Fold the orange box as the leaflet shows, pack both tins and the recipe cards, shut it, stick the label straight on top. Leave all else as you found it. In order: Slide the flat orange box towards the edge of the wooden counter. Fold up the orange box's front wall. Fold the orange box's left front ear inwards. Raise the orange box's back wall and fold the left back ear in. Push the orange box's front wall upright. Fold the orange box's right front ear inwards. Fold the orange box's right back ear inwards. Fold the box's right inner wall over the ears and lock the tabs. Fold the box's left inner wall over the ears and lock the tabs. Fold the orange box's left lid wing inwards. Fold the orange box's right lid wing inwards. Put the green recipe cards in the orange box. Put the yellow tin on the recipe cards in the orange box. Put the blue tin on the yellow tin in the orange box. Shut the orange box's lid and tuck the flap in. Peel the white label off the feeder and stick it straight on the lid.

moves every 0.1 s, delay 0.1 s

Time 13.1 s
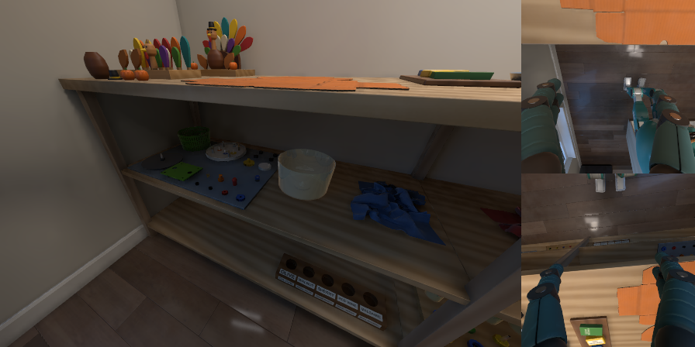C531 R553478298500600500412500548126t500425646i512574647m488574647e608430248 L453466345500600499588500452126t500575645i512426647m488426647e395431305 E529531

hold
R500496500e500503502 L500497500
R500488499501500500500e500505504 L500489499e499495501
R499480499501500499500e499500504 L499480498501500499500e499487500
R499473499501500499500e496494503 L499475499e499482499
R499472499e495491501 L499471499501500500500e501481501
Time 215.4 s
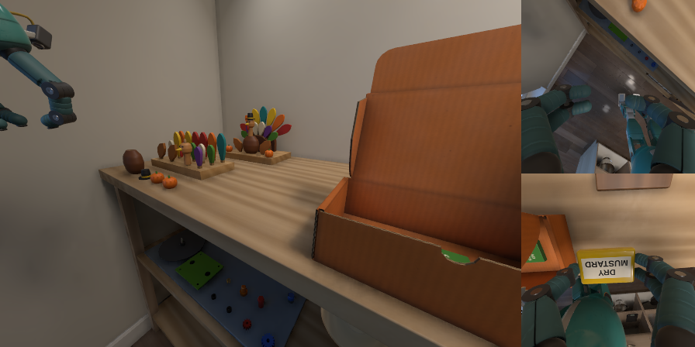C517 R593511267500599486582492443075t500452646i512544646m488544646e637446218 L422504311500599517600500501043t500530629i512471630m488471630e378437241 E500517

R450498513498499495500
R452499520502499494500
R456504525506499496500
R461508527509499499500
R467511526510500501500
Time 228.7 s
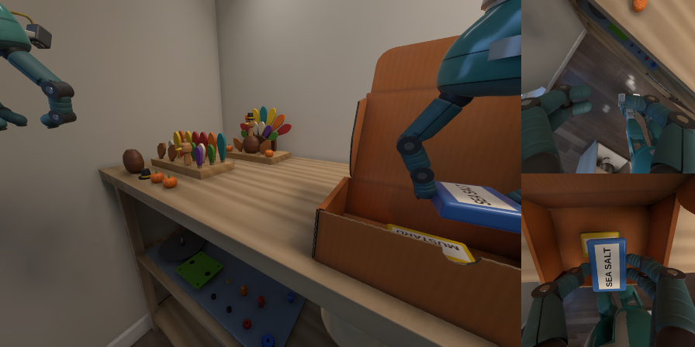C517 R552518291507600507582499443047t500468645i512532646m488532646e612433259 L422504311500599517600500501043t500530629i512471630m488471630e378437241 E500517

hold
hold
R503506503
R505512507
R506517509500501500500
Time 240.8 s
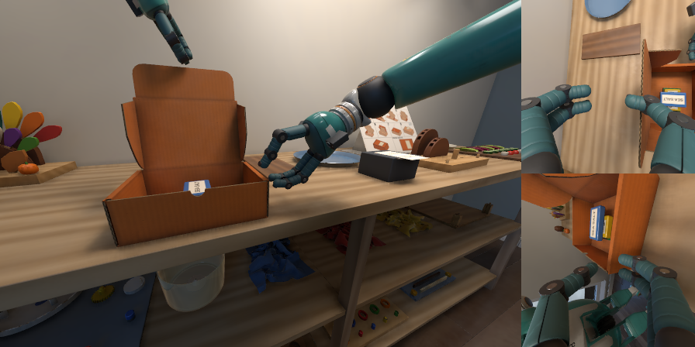C517 R508523328419556482547580536029t500477645i512522646m488523646e594463281 L457468368534583545534534412043t500530629i512471630m488471630e412436273 E500517

hold
hold
R500503500 L500500500
R501506500 L500500499
R501510500
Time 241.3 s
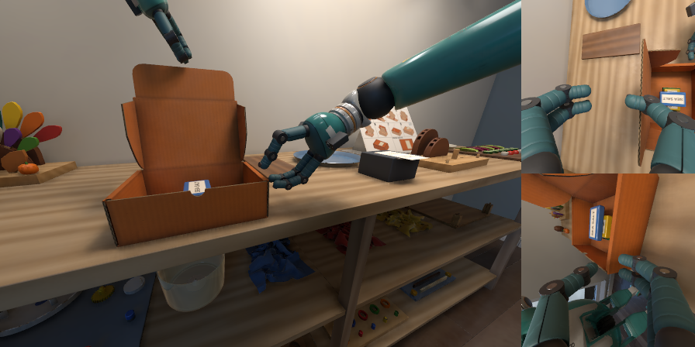C517 R508525328419556482547580536029t500477645i512522646m488523646e594464282 L457468367534583545534534412043t500530629i512471630m488471630e412436273 E500517

R501512499 L499500499
R500511499 L499502499
R500507500 L499504498
R500504500 L500506497
R500503500 L501507495
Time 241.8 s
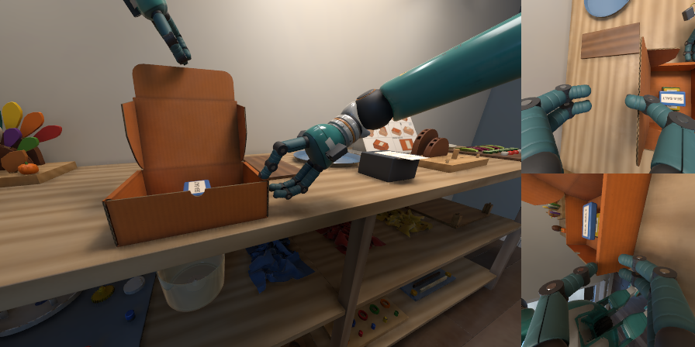C517 R508529328419556482547580536030t500476646i512522646m488523646e594467282 L456469366533583545534534412043t500530629i512471630m488471630e410436272 E500517

Rt500501500 L503507493
L504505491
L504504489499500500500
L505505487498500500500e494495494
Rt500503499 L505506487497501500500t500503502e495495494
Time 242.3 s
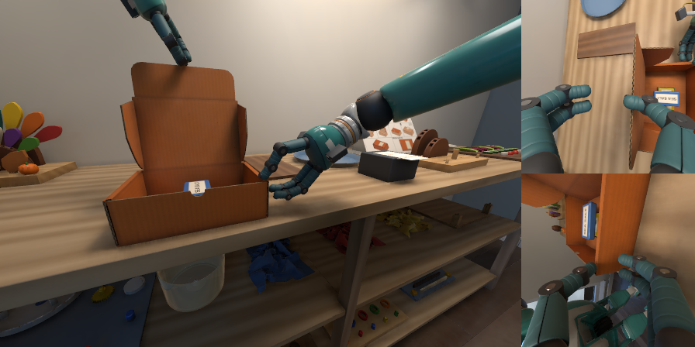C517 R508529328419556482547580536031t500475646i512522646m488523646e594467282 L459471361534583544534533412039t500527627i512471630m488471630e406435269 E500517

L505506486t500504503
L505507486498500500500t500505503
L504508487497500500500t500506504
Rt500504499 L504509487t500507504
L504511488498500500500t500508505
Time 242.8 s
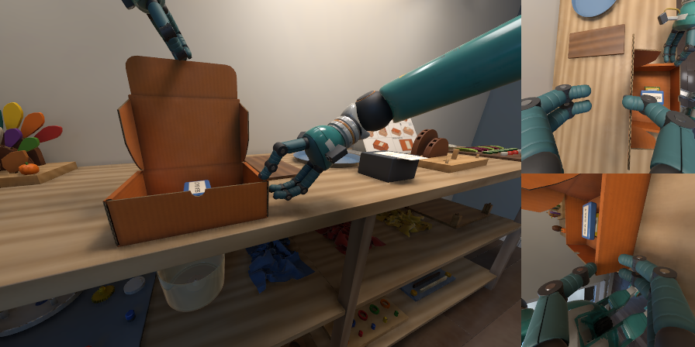C517 R508529328419555482547581536030t500475645i512522646m488523646e594467282 L462471353536584540534529410039t500527627i512471630m488471630e403433266 E500517

Rt500504500 L504515489t500509505
L503520491t500510505m500499500
L502526494t500510506
L501532496t500515508i500496502m500496502
L500536499t500516509
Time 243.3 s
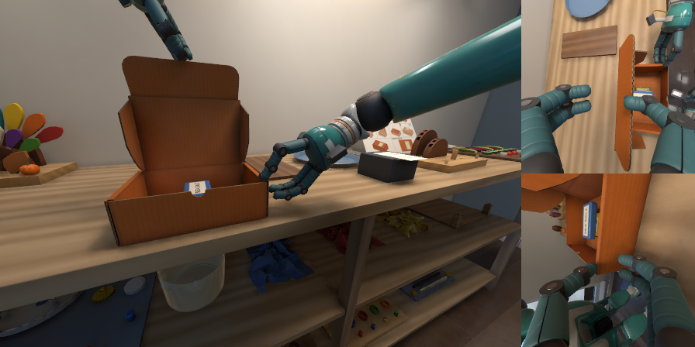C517 R508529328419555482547581536030t500475646i512522646m488523646e594468283 L464478347536585538534526410046t500533630i512470630m488470631e400434265 E500517

L501524499i500496502m500496502
Rt500506499 L500518498t500507504i500497503m500497503
L498519500t500503503
L497518503t500501502
L497514504t500500502
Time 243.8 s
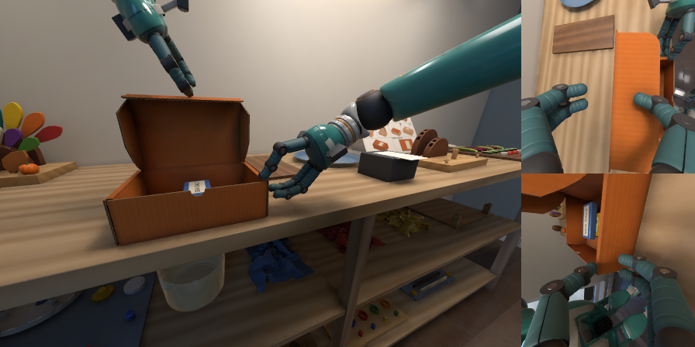C517 R508529328419555482547580536029t500476646i512522646m488523646e594467282 L464487346536585539534527410061t500543636i512465634m488465635e398437265 E500517

Rt500504498 L498509502t500499501
R500503500500501499500 Lt500498500
Lt500497500
Lt500497499
hold
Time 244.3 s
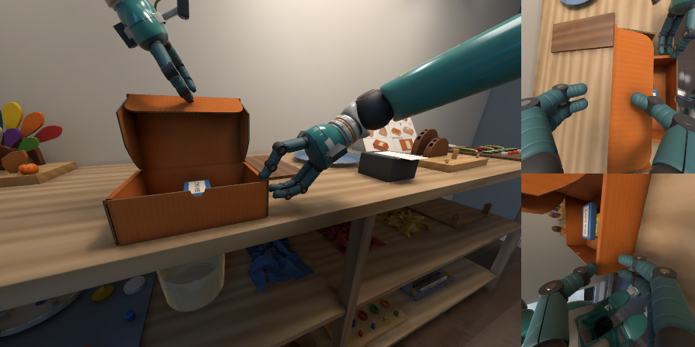C517 R508529328419556482547580536029t500476645i512522646m488523646e594467282 L464489347536585539534527410056t500538635i512465634m488465635e397437265 E500517

Lt500498499
hold
hold
hold
Rt500504499 L499505502498500500500t500499499i500502497m500502497e503499501
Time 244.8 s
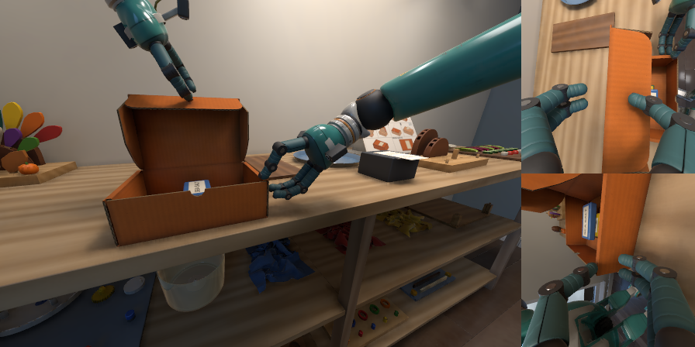C517 R508529328419556482547580536029t500476645i512522646m488523646e594467282 L464489347536585539534527410053t500535634i512465634m488465635e397437265 E500517

Rt500504500 L499506502495500499500t500497499i500502500m500502500
L499507502490500497500t500491498i500507499m500507499
L499510502487501496500t500484494i500513496m500513496
L499510502485501495500t500481492i500517493m500517493
L500509501484500494500t500503500i500501498m500501498
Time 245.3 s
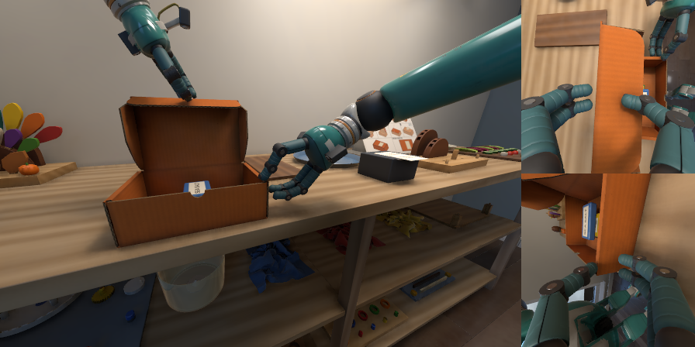C517 R508529328419556482547580536029t500476646i512522646m488523646e594467282 L464492347542588523535508407026t500520627i512478630m488476631e402441269 E500517

L500509501484500494500t500510503
L500510501485500495500t500514505i500492502m500493501
L501511500486501496500t500512504
L502510499489501497500t500508503i500498500m500498500
Rt500504499 L504509494495500500500t500505503
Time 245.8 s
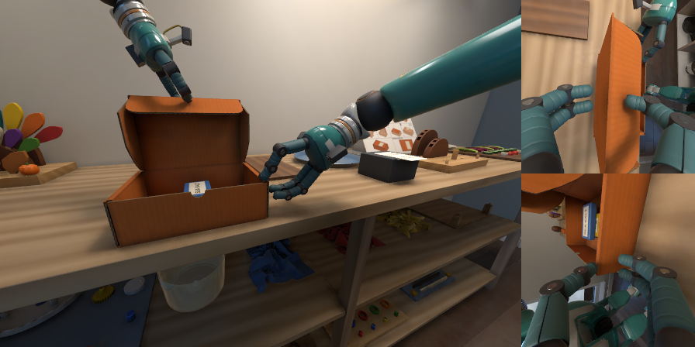C517 R508529328419556482547580536029t500476646i512522646m488523646e594467282 L465494346550587500534480408044t500533629i512472631m488472631e409448276 E500517

L505509488501500503500t500503502i500498500m500498500
L506510483506500506500t500501501
L507511480509501508500t500502501i500496501m500496501e484484485
L508513479509501508500t500501501
L507515480507500508500t500500501
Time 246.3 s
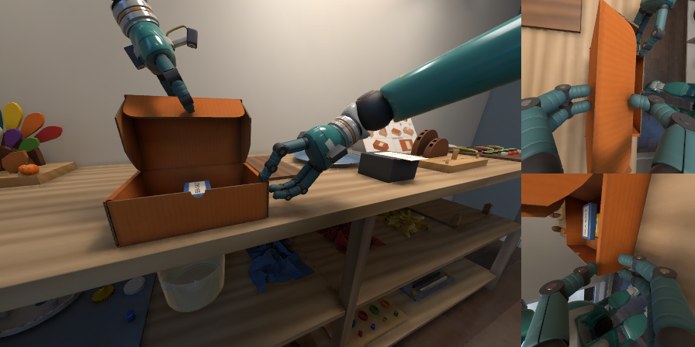C517 R508529328419556482547580536029t500476646i512522646m488523646e594467282 L468500336540591508535493407052t500537631i512469631m488468631e403442270 E500517

L506517483506500508500t500499500
L506518484506500508500t500499501i500498502m500498502
L506521485506500509500i500498502
L505522487506500509500t500500504i500497503m500498504
L504524488506499510500t500499503m500499504e510491502
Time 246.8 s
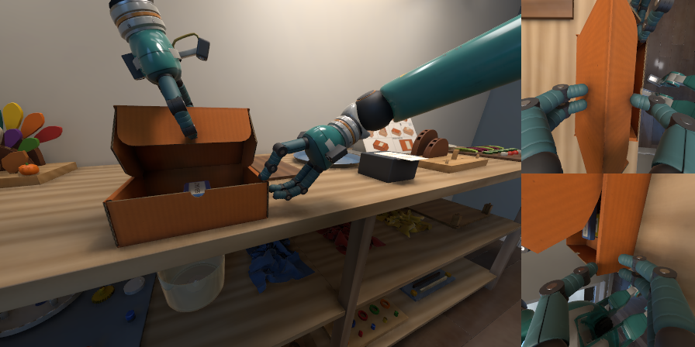C517 R508529328419556482547580536029t500476646i512522646m488523646e594467282 L471509327525595520535510407056t500538633i512466634m488463634e402437268 E500517

L504524490507499510500t500499504i500498503m500499505e514489503
Rt500504498 L504523491506499510500t500498501
L503522492504498509500t500497500m500503502
L502519495501498506500t500497500m500506501
Rt500504499 L501515497498499504500
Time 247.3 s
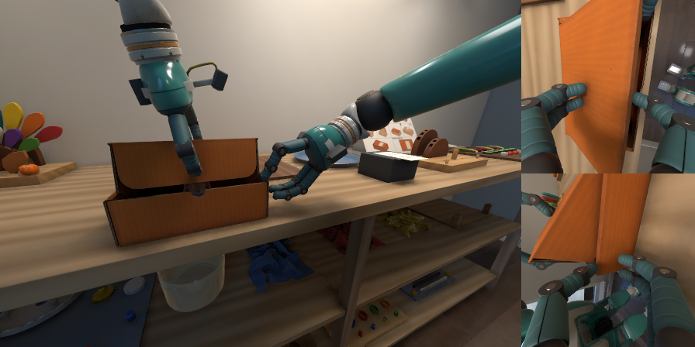C517 R508529328419556482547580536029t500476645i512522646m488523646e594467282 L473520322508595529534525409062t500540637i512464636m488458638e410433270 E500517

L500509500t500496499m500508500
Lt500494498m500509500
Lm500509499
Lt500493497m500510499
Rt500504500 Lt500494501i500495507m500506507
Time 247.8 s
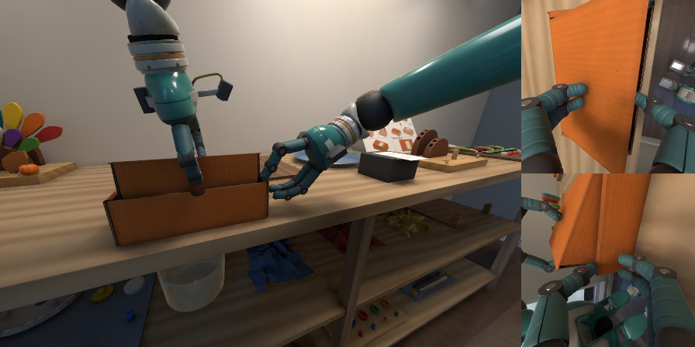C517 R508529328419556482547580536029t500476645i512522646m488523646e594467282 L473521322506595529533525409062t500541637i512464636m488459637e411433271 E500517

Lt500505509i500488510m500499511
L499503500t500506510m500497512
L500503500497499498500t500504508i500493504m500496508
L500501500496499498500m500497504
L500501499496500498500t500503501i500509500m500506499
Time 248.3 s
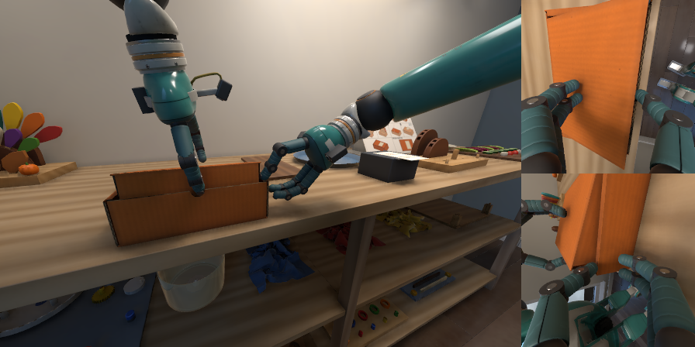C517 R508529328419556482547580536029t500476646i512522646m488523646e594467282 L473521321507596527534523409079t500548647i512451646m488453650e410434271 E500517

R501502501 L501501498t500491499i500514500m500513497
R502499501 L501501497497500498500t500478496i500522498m500524494
R504494502 L501501496496500498500t500475496i500519498m500524496
R507489503 L501502496496500499500t500487498i500507499m500516498
R510485505t500501499 L501505496496500499500t500503500i500490501m500501500
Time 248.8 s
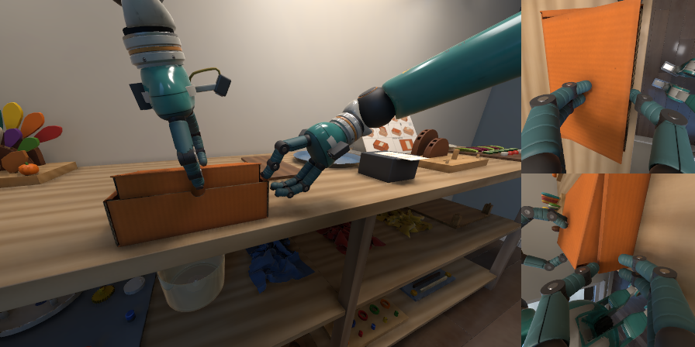C517 R510527329419556483548580536026t500480645i512522646m488523646e595465281 L474520319510597523534519408054t500536646i512471645m488460647e409434270 E500517

R514483506t500498500 L501508496495500498500t500514500i500480502m500491500
R517483507t500497500 L500511497495499498500t500516499i500480501m500489500
R515486506t500497501 L500512498496499498500t500512499i500488500m500489500
R511491504 L501513499496500499500m500492500
R506495502 L500510500t500501500m500494500
